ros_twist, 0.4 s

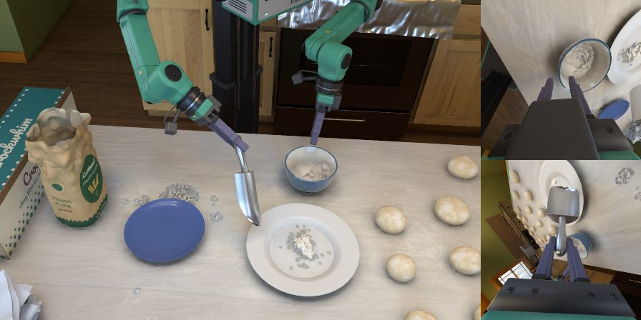R 437 -447 213, 67 38 -64, -73 15 -67, 21. L 447 -191 107, 6 -25 -97, 63 -74 24, 32. Camera 1073 -993 966, -55 47 -69, 65 76 0

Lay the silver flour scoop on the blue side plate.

right_twist: {linear: {x: -0.059, y: -0.043, z: -0.002}, angular: {x: -0.63, y: 0.28, z: 0.13}}
right_gripper: {position: 0.000}
left_twist: {linear: {x: -0.005, y: 0.016, z: 0.138}, angular: {x: 0.00, y: 0.00, z: 0.00}}
left_gripper: {position: 0.032}
